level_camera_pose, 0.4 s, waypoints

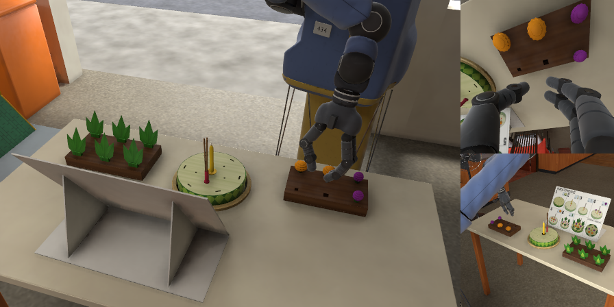R 246 615 758, -17 96 -20, 80 2 -59, 30, tips 0 -27 176, 15 26 178, -15 25 178. Base. Camera 1542, 1 60 80, 100 -2 0
R562654439483596480580502441030t500500500i500500500m500500500 B500500500

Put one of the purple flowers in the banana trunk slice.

R587661435485597480580500441030t500499500m500501500
